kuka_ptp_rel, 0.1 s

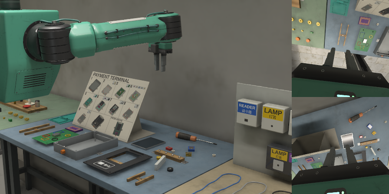R joints 96 22 -95 71 -84 89 -127, 710 -114 331, 0 0 -100, -7 -100 0, 30. L joints -7 89 14 132 94 -95 42, 382 421 327, 0 0 -100, 0 -100 0, 30. Torso joints 785. Base. Camera -654 -1344 638, 70 68 -23, 70 -72 0

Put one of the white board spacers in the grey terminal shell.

R: PTP_REL {A1 -1.23, A2 2.24, A3 -0.61, A4 0.65, A5 -0.83, A6 -1.37, A7 -1.05}
L: PTP_REL {A1 -2.98, A2 -3.46, A3 -0.14, A4 1.41, A5 -4.44, A6 -0.04, A7 -0.13}
